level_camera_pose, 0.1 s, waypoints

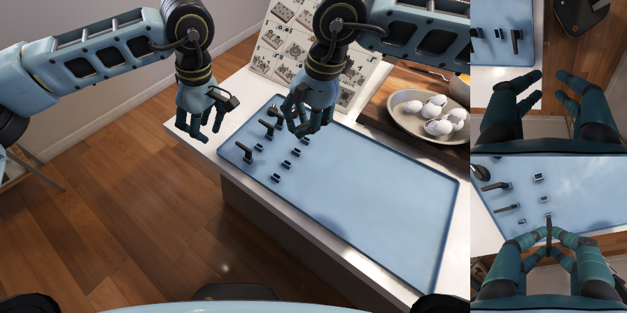R 145 348 325, 0 100 1, 62 1 -79, 1, tips 19 -7 130, 19 10 131, -19 8 131, -19 -9 131. L -70 362 326, -1 100 -2, -61 -2 -80, 20, tips 19 18 131, 19 -18 131, -19 -18 131, -19 18 131. Base. Head 0 55. Camera 525, 0 82 57, 100 0 0
R536587331500600501562501421001t500500500i500500500m500500500r500500500 L483590332499600498439498420020t500500500i500500500m500500500r500500500 B500500500 E500500

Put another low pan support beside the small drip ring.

R556586315500600500594500466000t500529479i500457462m500458463r500542464 L504602338502600501441502420021 E502499
